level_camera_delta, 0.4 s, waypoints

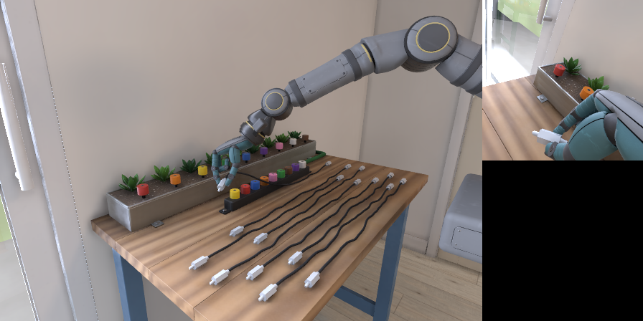R -45 246 628, -13 93 -35, -93 1 38, 4, tips 12 27 104, 13 49 105, 6 38 52. Base. Camera 354, 0 30 95, 100 1 0

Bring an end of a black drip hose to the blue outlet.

R525484523531473492496t502511497i501491497m500500500 B501500500
